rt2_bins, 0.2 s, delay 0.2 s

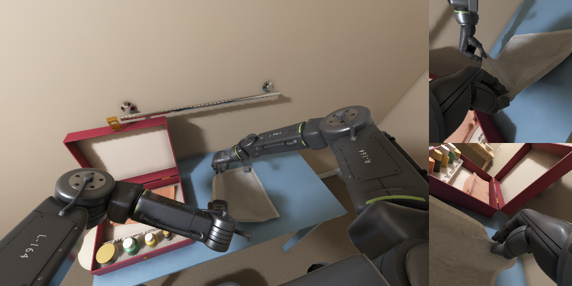R 541 -160 105, 4 17 -98, 42 89 17, 4, tips 11 25 105, 20 41 105, 5 42 106, -9 36 47, -18 35 43. L 348 -110 107, 2 6 -100, -94 35 0, 0, tips 13 -31 104, 20 -45 105, 5 -44 104, -8 -36 47, -18 -35 43. Base. Camera 132 -25 719, 67 -20 -72, -28 -96 0

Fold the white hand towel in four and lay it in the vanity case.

0 134 127 162 142 121 119 255 128 128 128 128 128 128 128 128 128 128 128 128 128 128 128 138 136 161 141 124 119 255 128 128 128 128 128 128 128 128 128 128 128 128 128 128 128 128 128 128
